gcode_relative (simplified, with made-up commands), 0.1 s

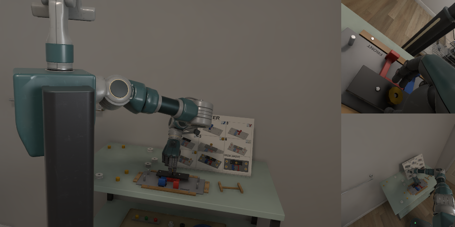R 243 -520 911, 0 -1 -100, -77 64 -1, 42, tips 15 19 124, 24 75 125, 7 75 125, -10 41 66, -21 39 60. Base. Camera -828 109 1478, 85 -47 -23, -47 -88 7

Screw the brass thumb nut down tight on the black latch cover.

G91 G1 X-0.9 Y0.1 Z-0.9 A-0.2 B0.5 C1.1 S42.1
